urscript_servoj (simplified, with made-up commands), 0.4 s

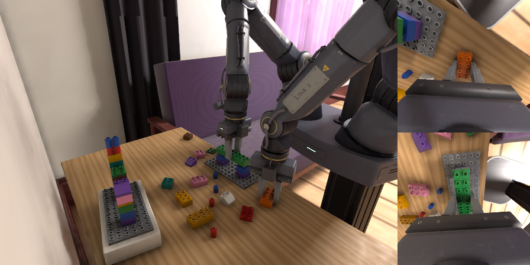R joints -12 49 15 109 -49 42 -45, 404 -41 67, 0 0 -100, -94 -33 0, 31. L joints 5 49 16 120 -69 35 -67, 374 128 18, 0 0 -100, -66 75 0, 31. Torso joints 488. Base. Camera 721 558 455, -29 -86 -42, -95 32 -1
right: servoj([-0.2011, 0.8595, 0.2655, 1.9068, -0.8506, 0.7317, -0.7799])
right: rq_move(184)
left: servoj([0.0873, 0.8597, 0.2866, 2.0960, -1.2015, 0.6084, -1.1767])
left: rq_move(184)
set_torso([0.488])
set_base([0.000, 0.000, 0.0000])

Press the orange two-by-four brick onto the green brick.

right: servoj([-0.2054, 0.8731, 0.2544, 1.9094, -0.8627, 0.7146, -0.7686])
right: rq_move(207)
left: servoj([0.0871, 0.8639, 0.2835, 2.0950, -1.2049, 0.6057, -1.1745])
left: rq_move(255)
